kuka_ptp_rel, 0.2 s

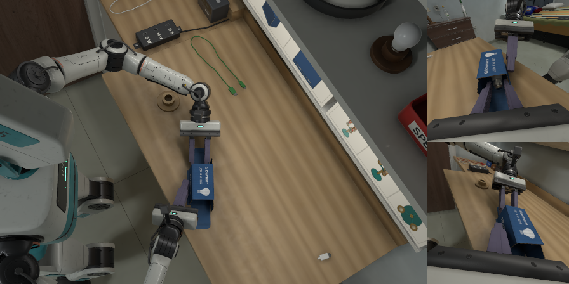R joints 64 45 -93 110 -109 17 -17, 457 28 31, 29 82 -50, 96 -24 17, 0. L joints 49 39 -56 76 -65 68 -78, 505 75 18, -5 -84 -53, -100 6 0, 33. Torso joints 271. Base. Camera 374 -364 1373, 13 37 -92, 99 -9 10

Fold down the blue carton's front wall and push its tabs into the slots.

R: PTP_REL {A1 -0.10, A2 -0.26, A3 -0.44, A4 -0.70, A5 0.67, A6 -0.57, A7 -0.91}
L: PTP_REL {A1 1.55, A2 0.27, A3 -1.49, A4 1.86, A5 -2.62, A6 -0.44, A7 3.30}
L: GRIP(34.0)
